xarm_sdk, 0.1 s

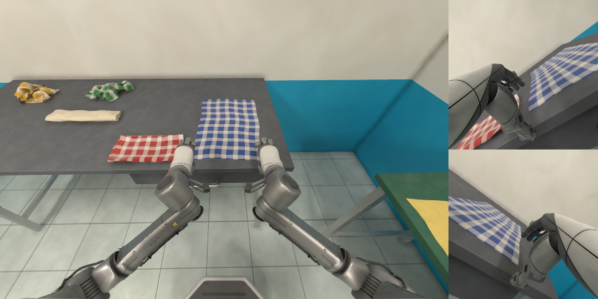R 573 -137 845, 55 0 -83, 83 1 55, 85, tips 10 1 134, 25 101 136, 7 102 135, -11 102 131. L 574 124 842, 55 1 -83, -83 -1 -55, 94, tips 10 4 134, 25 -106 135, 7 -106 136, -12 -107 132. Base. Head 0 48. Camera 133 0 1387, 67 0 -74, 0 -100 0
right.set_servo_cartesian([573.3, -137.0, 845.0, 146.5, 0.3, 90.6])
right.set_gripper_position(693)
right.move_thumb(10.4, 0.7, 133.9)
right.move_index(24.7, 100.9, 135.6)
right.move_middle(6.8, 102.0, 135.5)
right.move_ring(-11.2, 102.3, 131.4)
left.set_servo_cartesian([573.7, 124.0, 842.3, -146.6, 0.4, -89.3])
left.set_gripper_position(772)
left.move_thumb(9.6, 4.1, 133.8)
left.move_index(25.2, -106.3, 135.3)
left.move_middle(6.6, -106.1, 135.5)
left.move_ring(-11.6, -107.2, 131.7)
base.move(0.0, 0.0, 0.0)
head.move(0.0, 48.0)

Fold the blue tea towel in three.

right.set_servo_cartesian([575.0, -129.9, 819.4, 145.2, -0.2, 91.0])
right.move_thumb(10.5, 0.2, 133.9)
right.move_index(24.7, 100.6, 135.6)
right.move_middle(6.8, 101.5, 135.5)
right.move_ring(-11.2, 101.9, 131.4)
left.set_servo_cartesian([575.7, 111.6, 815.3, -145.4, 0.1, -89.3])
left.set_gripper_position(782)
left.move_thumb(9.7, 4.8, 133.8)
left.move_index(25.2, -106.6, 135.3)
left.move_middle(6.6, -106.7, 135.5)
left.move_ring(-11.6, -107.0, 131.7)
base.move(-0.1, 0.2, 0.0)
head.move(-0.1, 47.9)
